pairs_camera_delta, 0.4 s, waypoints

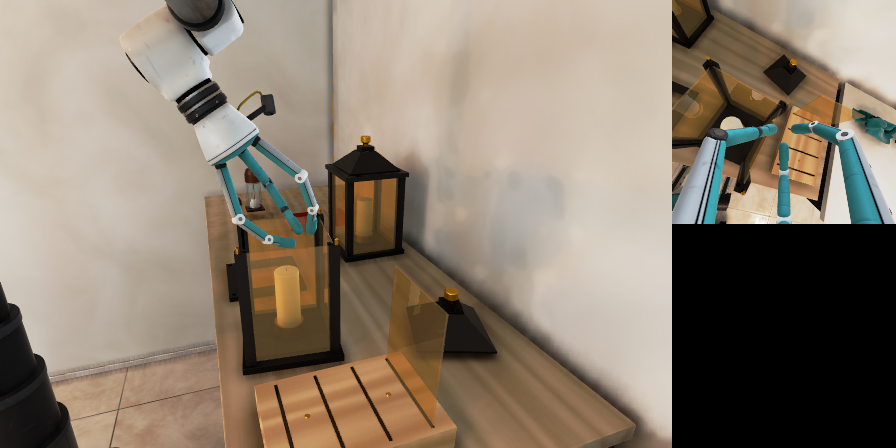R -56 12 588, 53 77 36, 19 30 -93, 25, tips 0 -19 199, 17 10 199, -16 9 199. Camera 1250, -1 -94 -35

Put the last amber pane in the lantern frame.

position x=+51 y=-21 z=-38 rotation rx=+5.3 ry=+28.0 rz=-1.3 grip=-1 thumb thumb_x=+0 thumb_y=+0 thumb_z=+0 index index_x=+0 index_y=+0 index_z=+0 middle middle_x=+0 middle_y=+0 middle_z=+0
